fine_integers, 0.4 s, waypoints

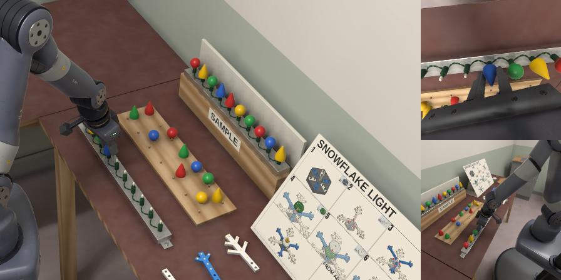R 396 234 855, 28 13 -95, -41 91 0, 25. Camera 72 -1093 2113, 31 68 -66, 94 -32 11
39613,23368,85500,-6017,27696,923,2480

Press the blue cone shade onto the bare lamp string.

39400,23217,83953,-6041,27824,871,22
